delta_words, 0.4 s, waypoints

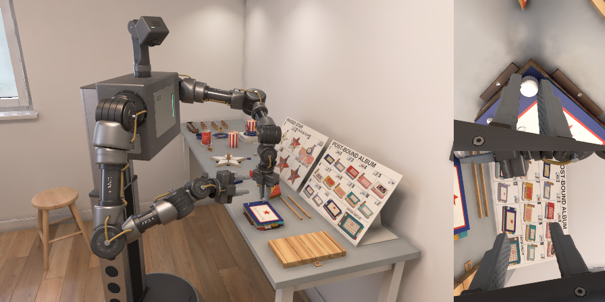R 76 535 1110, 83 16 54, 8 -98 17, 43. L 172 682 1293, 0 100 0, 73 0 -68, 19. Base. Camera 731, 0 34 94, 100 -1 0

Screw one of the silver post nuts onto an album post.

R right 0 L left 3 down 1 away 1 tipaway 0 close 18 B500500500
